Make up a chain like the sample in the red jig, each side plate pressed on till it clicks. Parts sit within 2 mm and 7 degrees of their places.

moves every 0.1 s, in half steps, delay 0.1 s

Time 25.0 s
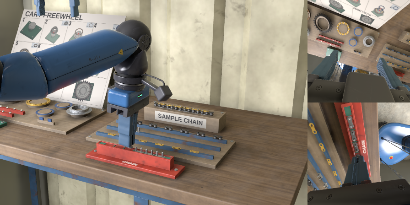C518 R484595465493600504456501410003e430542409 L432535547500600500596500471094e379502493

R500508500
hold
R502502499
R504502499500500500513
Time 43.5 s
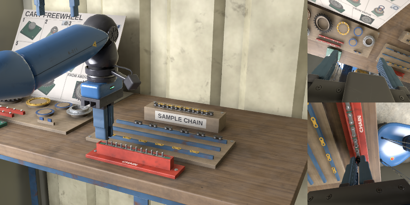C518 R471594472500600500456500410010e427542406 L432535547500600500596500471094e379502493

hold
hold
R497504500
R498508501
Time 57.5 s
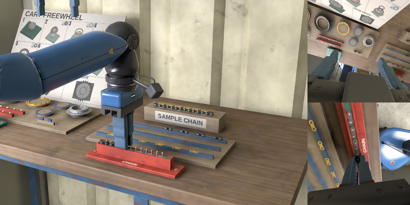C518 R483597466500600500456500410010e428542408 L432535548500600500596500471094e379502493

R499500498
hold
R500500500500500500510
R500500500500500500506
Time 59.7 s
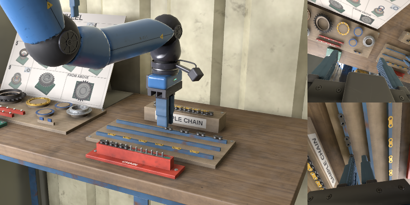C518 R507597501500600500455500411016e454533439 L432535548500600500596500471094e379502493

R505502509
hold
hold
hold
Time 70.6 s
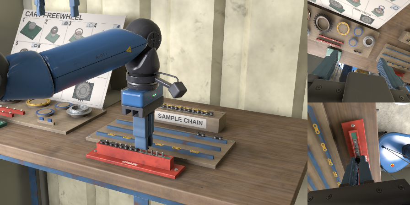C518 R494595461500600500455500410010e432542411 L432535547500600500596500471094e379502493

R500510500
R500510500
R500508500
R500504500
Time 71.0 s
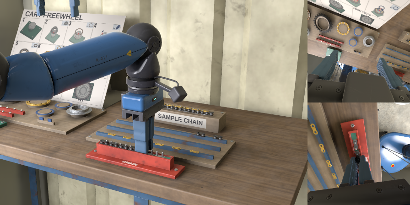C518 R494597461500600500455500410010e432542411 L432535548500600500596500471094e379502493

hold
hold
R499500498500500500510
R499500498500500500506
R500500500
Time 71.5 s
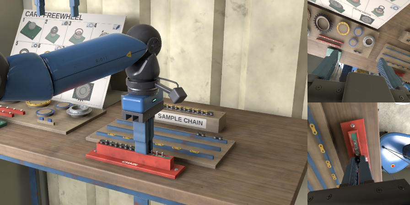C518 R494597461501600500455500410010e432542411 L432535547500600500596500471094e379502493

hold
hold
hold
hold
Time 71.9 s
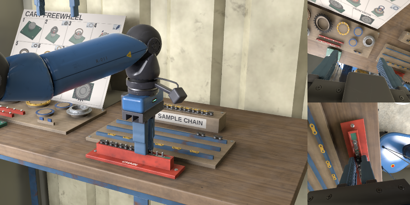C518 R494597461500600500455500410016e432542411 L432535547500600500596500471094e379502493

hold
R500486500
R502474503
R518480519
R538492539
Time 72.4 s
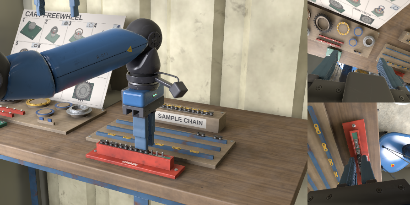C518 R495594462501600500455500411016e432542411 L432535547500600500596500471094e379502493

R555498553
R561500561
R562502563
R562504563500502500500
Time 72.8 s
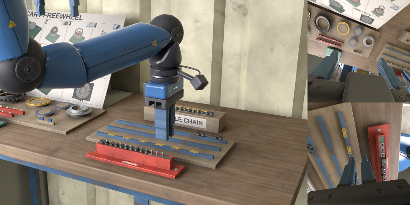C518 R507594474500600500456500410016e444540421 L432535548500600500596500471094e379502493

R562506563
R561508561
R557510557
R550512550
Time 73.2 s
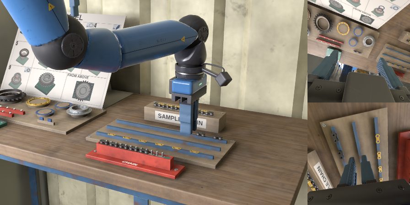C518 R521596487500600500455500411016e459533434 L432535547500600500596500471094e379502493

R533508532
R516504518
R506502508
hold
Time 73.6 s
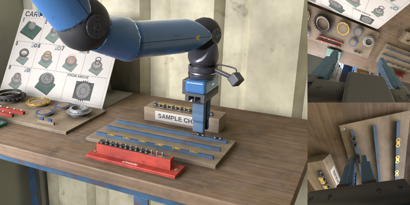C518 R528598494500600500455500411016e468526442 L432535548500600500596500471094e379502493

hold
hold
R499510498
R499518498500498500500
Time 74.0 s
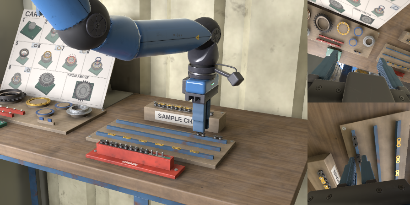C518 R528598494500600500455500411016e468526442 L432535547500600500596500471094e379502493

R502514499
R502506499
hold
hold
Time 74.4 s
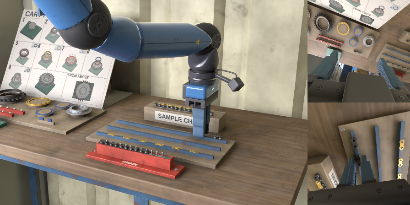C518 R528601493500600500455500410016e468526443 L432535548500600500596500471094e379502493

R498500501500500500491
hold
R500498500
hold
hold
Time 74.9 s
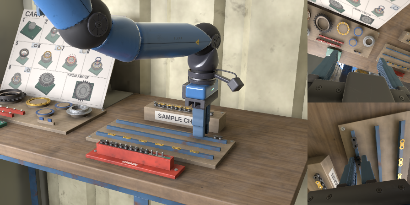C518 R528601494500600500455500410012e468526443 L432535548500600500596500471094e379502493

hold
hold
R500500500500500500496
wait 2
R500486500
R496474495
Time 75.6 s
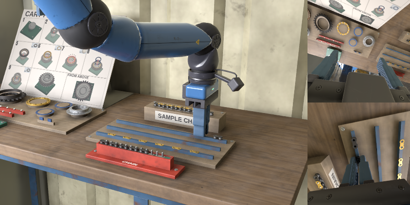C518 R528600494500600500455500410010e468525443 L432535547500600500596500471094e379502493

R478472472
R458478447
R445482427
R436486413
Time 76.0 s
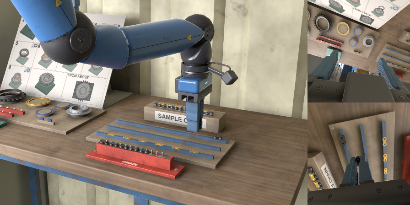C518 R522595486501600500456501410010e462531436 L432535548500600500596500471094e379502493

R431490409
R433496412
R438502419
R447504430
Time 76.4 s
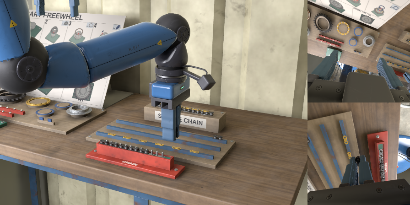C518 R507593467501600501455501410010e445540421 L432535547500600500596500471094e379502493

R463504453
R479504473
R491504489
hold
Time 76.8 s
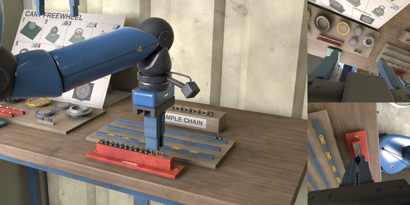C518 R500594458500600500455500410010e435542413 L432535547500600500596500471094e379502494

hold
hold
hold
R499502498
R499506498
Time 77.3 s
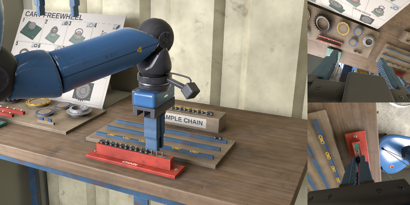C518 R500594458500600500455500410010e434542413 L432535547500600500596500471094e379502493

R499510498
R500512500
R500510500
R500508500
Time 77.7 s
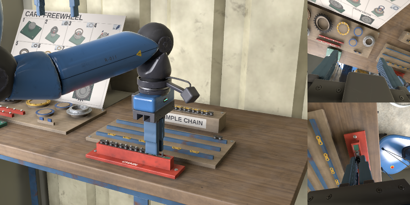C518 R500596458500600500455500410010e434542412 L432535547500600500596500471094e379502493

hold
hold
R500500500500500500510
R500500500500500500506
hold
